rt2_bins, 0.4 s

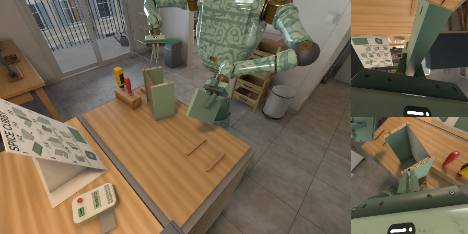R 415 -231 288, 50 48 -71, 69 -73 -1, 6. L 534 185 221, 88 0 -47, 13 96 25, 16. Base. Camera 1082 458 704, -56 -46 -68, -63 77 -1

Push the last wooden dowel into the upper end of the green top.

0 128 128 129 128 128 128 254 126 82 156 171 81 53 254 128 128 128
